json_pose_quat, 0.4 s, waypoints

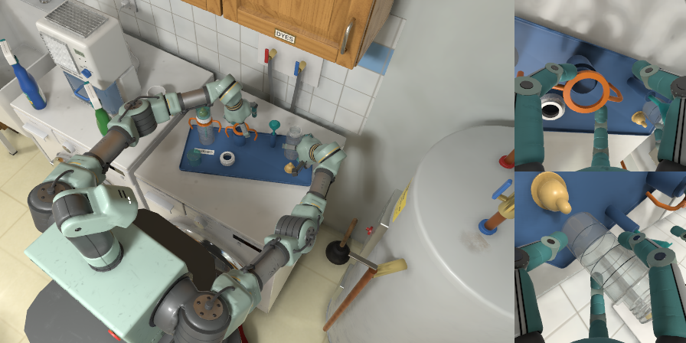R 733 -37 93, 33 65 -69, 31 61 73, 65, tips 0 -50 147, 33 13 152, -34 14 152. L 699 162 105, 29 -6 -96, 94 -19 29, 68, tips 0 49 147, 34 -19 147, -34 -18 147. Base. Camera -41 -389 1252, 45 29 -85, 58 -81 2
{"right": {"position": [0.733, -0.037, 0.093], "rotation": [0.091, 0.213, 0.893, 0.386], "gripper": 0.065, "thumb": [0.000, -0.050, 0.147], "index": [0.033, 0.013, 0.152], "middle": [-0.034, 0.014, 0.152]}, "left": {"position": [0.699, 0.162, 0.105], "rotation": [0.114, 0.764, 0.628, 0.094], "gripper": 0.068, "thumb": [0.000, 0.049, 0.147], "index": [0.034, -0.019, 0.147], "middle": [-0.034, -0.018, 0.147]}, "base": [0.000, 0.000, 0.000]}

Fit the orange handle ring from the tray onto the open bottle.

{"right": {"position": [0.667, -0.048, 0.122], "rotation": [0.100, 0.231, 0.887, 0.388], "gripper": 0.050, "index": [0.012, 0.009, 0.147], "middle": [-0.012, 0.009, 0.147]}, "left": {"position": [0.667, 0.119, 0.152], "rotation": [0.120, 0.803, 0.578, 0.087], "gripper": 0.053, "index": [0.020, -0.017, 0.144], "middle": [-0.020, -0.017, 0.144]}}
